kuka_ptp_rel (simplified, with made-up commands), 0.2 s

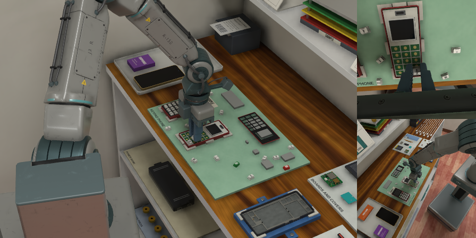R joints 15 44 -41 117 49 38 -16, 360 -333 43, 0 0 -100, -96 -28 0, 13. Torso joints 567. Base. Camera -818 -54 1094, 76 -15 -64, -19 -98 0

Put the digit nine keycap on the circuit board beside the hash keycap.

PTP_REL {A1 0.22, A2 0.21, A3 0.25, A4 -0.05, A5 0.21, A6 -0.18, A7 -0.19}
GRIP(10.9)
